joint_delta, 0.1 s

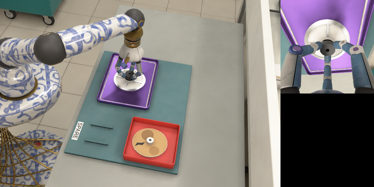R joints 64 55 87 102 -56 81 -87, 494 -82 51, -1 -1 -100, -50 86 0, 28, tips 0 -21 145, 20 11 146, -18 12 146. Torso joints 434. Base. Camera 229 -1126 1057, 20 67 -72, 97 -23 6

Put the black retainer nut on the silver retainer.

R495455458500540460756485t500527485i465480474m534479473 T499 B500500500
